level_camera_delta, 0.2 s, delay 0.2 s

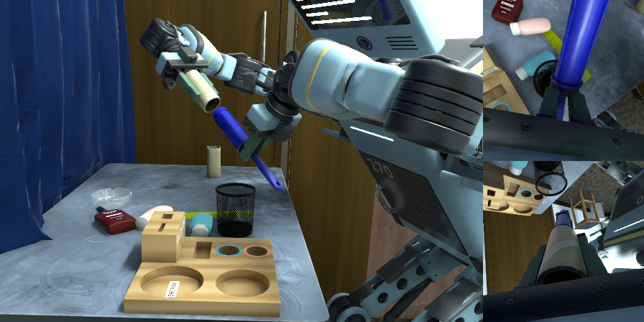R -82 84 979, 58 59 -56, 69 0 72, 43. L 22 196 878, -43 80 41, 69 0 72, 15. Base. Camera 373, 1 24 97, 100 -3 0

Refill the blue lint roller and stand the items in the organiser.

R500500500500500500499 L500500500500500500486 B500511635
